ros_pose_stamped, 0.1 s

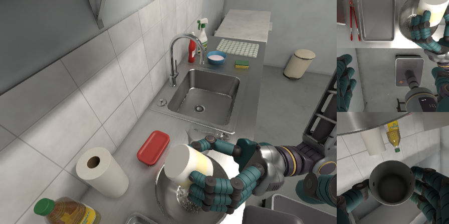R 830 161 279, 86 49 9, -50 82 27, 95, tips 0 -64 232, 37 56 235, 0 59 234, -37 52 234. L 657 319 458, 0 0 -100, 0 -100 0, 202, tips 0 120 232, 37 -117 234, 0 -117 234, -37 -117 234. Camera 797 333 704, 32 -58 -75, -91 -42 -7
right_pose: {position: {x: 0.8305, y: 0.1608, z: 0.2786}, orientation: {x: -0.082, y: 0.670, z: 0.286, w: 0.681}}
right_gripper: {position: 0.0952}
right_thumb: {thumb_x: 0.0000, thumb_y: -0.0640, thumb_z: 0.2320}
right_index: {index_x: 0.0368, index_y: 0.0559, index_z: 0.2346}
right_middle: {middle_x: 0.0000, middle_y: 0.0595, middle_z: 0.2345}
right_ring: {ring_x: -0.0368, ring_y: 0.0515, ring_z: 0.2344}
left_pose: {position: {x: 0.6573, y: 0.3187, z: 0.4577}, orientation: {x: 1.000, y: 0.000, z: -0.001, w: 0.001}}
left_gripper: {position: 0.2017}
left_thumb: {thumb_x: 0.0000, thumb_y: 0.1196, thumb_z: 0.2318}
left_index: {index_x: 0.0368, index_y: -0.1169, index_z: 0.2345}
left_middle: {middle_x: 0.0000, middle_y: -0.1169, middle_z: 0.2345}
left_ring: {ring_x: -0.0368, ring_y: -0.1169, ring_z: 0.2345}

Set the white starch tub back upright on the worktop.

right_pose: {position: {x: 0.8341, y: 0.1592, z: 0.2782}, orientation: {x: -0.058, y: 0.682, z: 0.309, w: 0.661}}
right_gripper: {position: 0.0803}
right_thumb: {thumb_x: 0.0000, thumb_y: -0.0546, thumb_z: 0.2312}
right_index: {index_x: 0.0369, index_y: 0.0512, index_z: 0.2343}
right_middle: {middle_x: 0.0000, middle_y: 0.0547, middle_z: 0.2342}
right_ring: {ring_x: -0.0369, ring_y: 0.0469, ring_z: 0.2337}
left_pose: {position: {x: 0.6571, y: 0.3187, z: 0.4577}, orientation: {x: 1.000, y: 0.000, z: 0.000, w: 0.000}}
